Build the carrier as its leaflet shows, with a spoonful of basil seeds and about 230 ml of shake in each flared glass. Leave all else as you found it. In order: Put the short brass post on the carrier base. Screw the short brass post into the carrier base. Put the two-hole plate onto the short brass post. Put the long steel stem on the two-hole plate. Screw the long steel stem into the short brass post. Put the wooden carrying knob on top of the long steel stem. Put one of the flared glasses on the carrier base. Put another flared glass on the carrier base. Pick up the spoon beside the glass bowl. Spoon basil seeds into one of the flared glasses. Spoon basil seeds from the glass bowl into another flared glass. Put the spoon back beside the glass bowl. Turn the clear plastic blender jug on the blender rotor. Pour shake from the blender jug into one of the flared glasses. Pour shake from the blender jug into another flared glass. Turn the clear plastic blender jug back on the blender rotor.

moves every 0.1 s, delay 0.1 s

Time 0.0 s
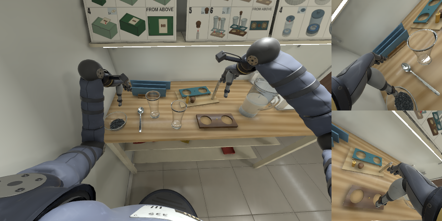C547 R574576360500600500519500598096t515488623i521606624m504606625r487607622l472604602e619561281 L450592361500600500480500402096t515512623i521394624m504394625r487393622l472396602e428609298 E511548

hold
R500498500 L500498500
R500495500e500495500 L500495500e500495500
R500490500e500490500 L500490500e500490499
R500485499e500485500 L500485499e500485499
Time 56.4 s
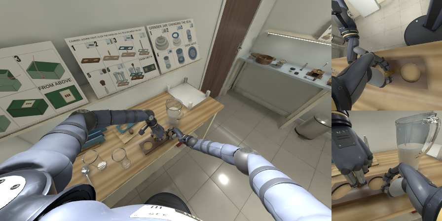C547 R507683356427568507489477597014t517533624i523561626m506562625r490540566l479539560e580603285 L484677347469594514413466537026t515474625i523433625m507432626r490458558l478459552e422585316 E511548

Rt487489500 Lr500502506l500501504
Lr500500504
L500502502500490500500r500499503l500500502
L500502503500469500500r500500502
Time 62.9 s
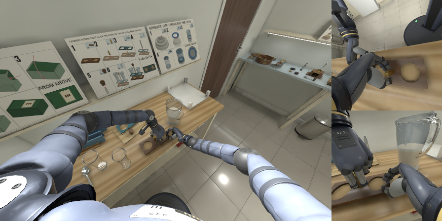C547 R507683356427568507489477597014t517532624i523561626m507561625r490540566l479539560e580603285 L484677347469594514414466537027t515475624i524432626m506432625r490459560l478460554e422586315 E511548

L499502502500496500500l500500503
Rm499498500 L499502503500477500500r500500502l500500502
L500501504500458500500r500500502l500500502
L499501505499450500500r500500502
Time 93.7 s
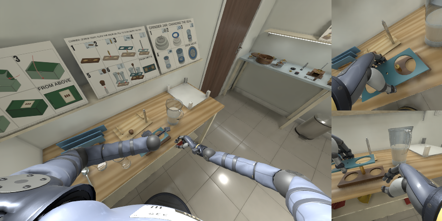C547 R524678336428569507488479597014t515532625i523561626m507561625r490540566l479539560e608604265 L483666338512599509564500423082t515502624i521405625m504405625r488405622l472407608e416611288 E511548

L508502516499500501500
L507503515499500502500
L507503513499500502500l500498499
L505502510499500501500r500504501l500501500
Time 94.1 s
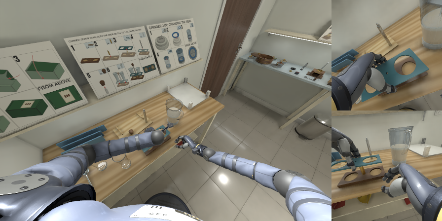C547 R524677336428569507488479597014t515532625i523561626m507561625r490540566l479539560e608604265 L486667344509599508564500423082t515502625i521405625m504405625r488404622l472405607e422612291 E511548

L503500506
Ll501504502
hold
Lt500475500r500502500l500502501
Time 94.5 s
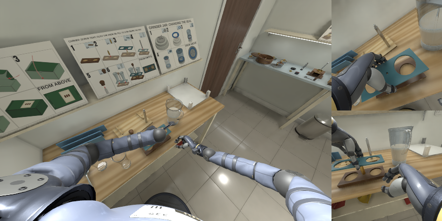C547 R524678336428569507488479597014t515532625i523561626m507561625r490540566l479539560e608604265 L486667345509599507564500423082t515502624i521405625m504405625r488405622l472407608e423612292 E511548

L500500500
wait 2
L500500500
L500502499
L500503499
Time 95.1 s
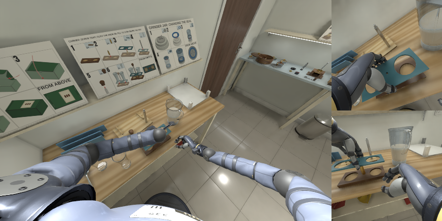C547 R524678336428569507488479597014t515532625i523561626m507561625r490540566l479539560e608604265 L486667345509599507564500423082t515502624i521405625m504405625r488404622l472407608e423612292 E511548

L500504499
L500505500
L500505500
L500504500
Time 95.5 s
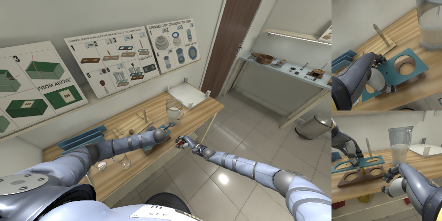C547 R524677336428569507488479597014t515532625i523561626m507561625r490540566l479539560e608604265 L487669345509599507564500423082t515502624i521405625m504405625r488404622l472407608e424612292 E511548

L500506500
L500508500
L499509500i500515501r501504500
L499508500m500501500e500499502
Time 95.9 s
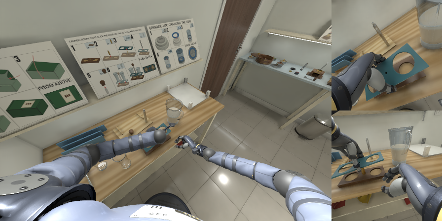C547 R524677336428569507488479597014t515532625i523561626m507561625r490540566l479539560e608604265 L487671345509599508564500423078t514501624i521406625m504409625r488405622l471407608e424613292 E511548

L499508500l501500500
L499507500
hold
L499505500r500504501
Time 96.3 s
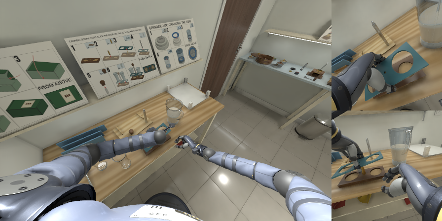C547 R524677336428569507488479597014t515532625i523561626m507561625r490540566l479539560e608604265 L487672346509599508564500423077t514500624i522406625m504409625r488405622l472405607e424612292 E511548

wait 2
L499503500
L499501500
L499498500499500501500t501478500r499503500
L499495501498500502500
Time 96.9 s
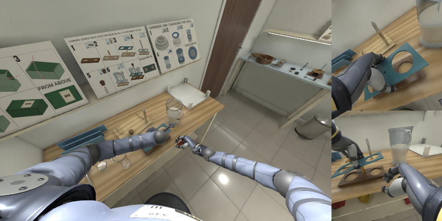C547 R524677336428569507488479597014t515532625i523561626m507561625r490540566l479539560e608604265 L487671345509599507564500423077t514499624i522406625m504409625r488405622l472405607e424612292 E511548

L500495502496500505500
L500496502494500507500
L500498502493500508500
L499499502493500508500
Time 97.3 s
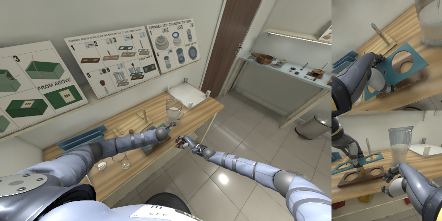C547 R524677336428569507488479597014t515532625i523561626m507561625r490540566l479539560e608604265 L486670346501600501564500423077t515499624i522406625m504409625r488405622l472406607e428612295 E511548

L500499502495500506500
L500500501497500504500
hold
hold
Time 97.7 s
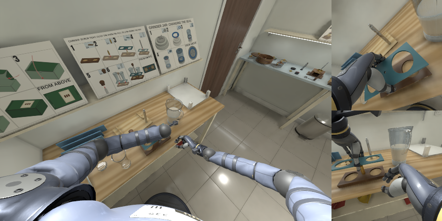C547 R524677336428569507488479597014t515532625i523561626m507561625r490540566l479539560e608604265 L486670346493600494564500423077t515499624i522406625m504409625r488405622l472406607e432611297 E511548

hold
hold
hold
L500500499502500500500
L500500498503500500500
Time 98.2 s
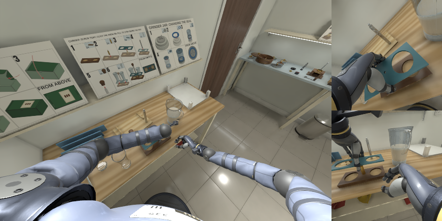C547 R524677336428569506488479597014t515532625i523561626m507561625r490540566l479539560e608604265 L486670346493600495564501423077t515499624i522406625m504409625r488405622l472406607e431611297 E511548

L500501498503500501500
L499502500
L500504500500500500500
L500505500
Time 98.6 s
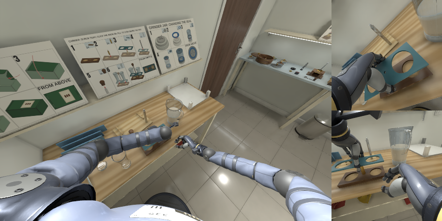C547 R524677336428569507488479597014t515532625i523561626m507561625r490540566l479539560e608604265 L485671346492600498564503423077t515499624i522406625m504409625r488405622l472406607e432612296 E511548

L500505500
L500505500t502478500i499514501r501504500
hold
hold
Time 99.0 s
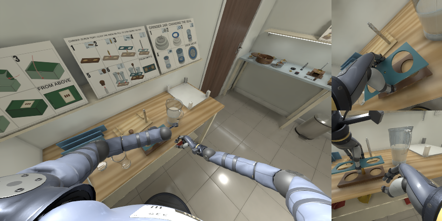C547 R524677336428569507488479597014t515532625i523561626m507561625r490540566l479539560e608604265 L486673346492600497564503423077t515499624i522406625m504409625r488405622l472406607e432612296 E511548

hold
L500502500
L500505500
L500507499
L500506500
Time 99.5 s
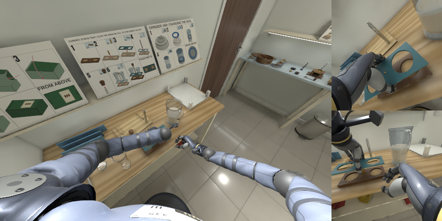C547 R524677336428569507488479597014t515532625i523561626m507561625r490540566l479539560e608604265 L486674346493600497564503423077t516499624i521405625m504409625r488406622l472406607e432613295 E511548

L500504500
Lt500479500i499515501
hold
hold
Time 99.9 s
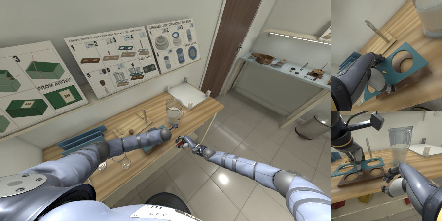C547 R524677336428569507488479597014t515532625i523561626m507561625r490540566l479539560e608604265 L486676346493600497564503423078t516500624i521405625m504409625r488405622l472406607e433613295 E511548

Lt500489501i500507501r500502500
Lt500499500i501500500m501500500r500499500l501500500
Lt500501500i500499500m500498500r500498500l500499499
Lt500502500i500498500m500497500r500497500l500497499
Lt500503500i499497500m500495500r500496500l500497498
Lt500507500i500494500m500491500r500492500l500494497
Lt500512498i499490499m500488500r500491500l499489494
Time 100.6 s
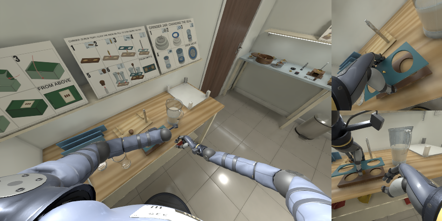C547 R524677336428569507488479597014t515532625i523561626m507561625r490540566l479539560e608604265 L486676346492600497564503423086t516504624i521401624m505405625r488401622l473405607e433613295 E511548

Lt500508499i500493500l499490495
Li500498500r499497500l499493497
hold
hold
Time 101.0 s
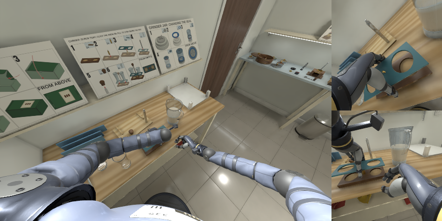C547 R524677336428569507488479597014t515532625i523561626m507561625r490540566l479539560e608604265 L486676346493600497564503423096t515513623i521393624m504394625r488393622l472396602e433613295 E511548

hold
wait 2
L500496500
L500491500i499501500
L500485500i500501500
